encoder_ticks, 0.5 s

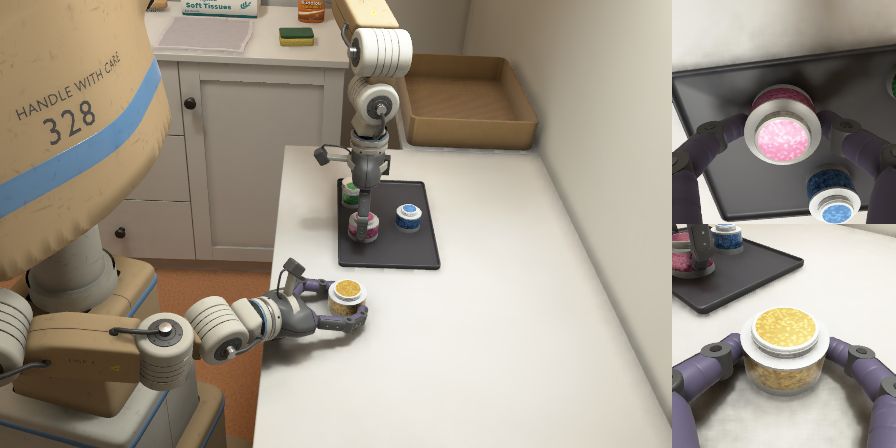R joints 2 -8 -24 79 -28 -15 80, 400 99 838, 54 78 -30, 82 -57 0, 50, tips 0 -34 146, 0 33 146. L joints 88 36 -109 97 -70 -5 71, 384 281 853, 0 0 -100, -19 98 0, 43, tips 0 29 145, 0 -31 146. Torso joints 537. Base. Camera 555 -658 1544, -18 79 -59, 96 26 5
2066,1954,1779,2947,1729,1881,2955,50,0,-34,146,0,33,146,3055,2462,803,3153,1256,1994,2857,43,0,29,145,0,-31,146,537,0,0,2048

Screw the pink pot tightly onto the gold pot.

2066,1954,1780,2941,1729,1885,2954,36,0,1,133,0,-16,123,3106,2296,801,3120,1238,2054,3290,28,0,-4,132,0,16,123,539,0,0,2048
